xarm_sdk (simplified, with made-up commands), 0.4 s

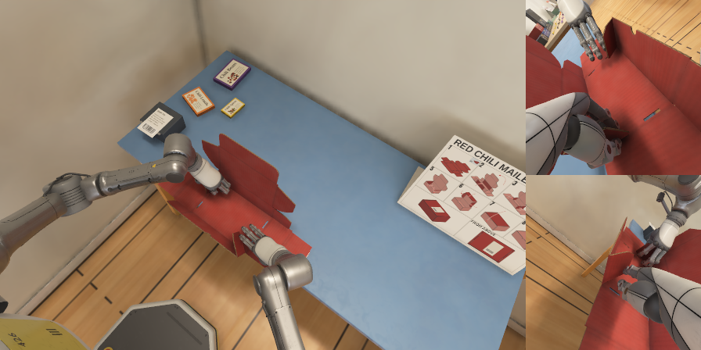R 566 -158 829, 16 -7 -99, 12 99 -5, 39, tips 30 104 101, 28 153 107, 4 166 109, -19 153 110. L 641 157 825, 16 22 -96, -12 97 20, 14, tips 19 -52 130, 27 -67 136, 5 -97 134, -11 -102 131. Base. Camera 367 -247 1828, 38 25 -89, 60 -80 3
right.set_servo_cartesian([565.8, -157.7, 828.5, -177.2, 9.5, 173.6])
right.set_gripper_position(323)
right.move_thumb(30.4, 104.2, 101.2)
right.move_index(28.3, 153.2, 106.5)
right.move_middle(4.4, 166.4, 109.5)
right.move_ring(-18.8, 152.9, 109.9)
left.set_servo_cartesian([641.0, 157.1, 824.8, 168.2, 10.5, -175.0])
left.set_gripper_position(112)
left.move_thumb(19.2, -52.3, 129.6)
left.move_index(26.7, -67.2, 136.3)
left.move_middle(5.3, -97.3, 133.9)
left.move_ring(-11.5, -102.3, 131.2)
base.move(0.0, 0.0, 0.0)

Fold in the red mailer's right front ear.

right.set_servo_cartesian([562.0, -164.4, 835.2, -173.6, 9.1, 172.1])
right.set_gripper_position(325)
right.move_thumb(30.3, 104.5, 100.6)
right.move_index(29.4, 155.3, 103.2)
right.move_middle(4.6, 165.9, 110.3)
right.move_ring(-19.1, 156.2, 105.5)
left.set_servo_cartesian([639.9, 159.3, 812.9, 166.6, 10.0, -175.5])
left.set_gripper_position(4)
left.move_thumb(23.0, -68.3, 121.0)
left.move_index(24.9, -58.0, 133.9)
left.move_middle(6.5, -102.3, 135.3)
left.move_ring(-11.5, -102.1, 131.2)
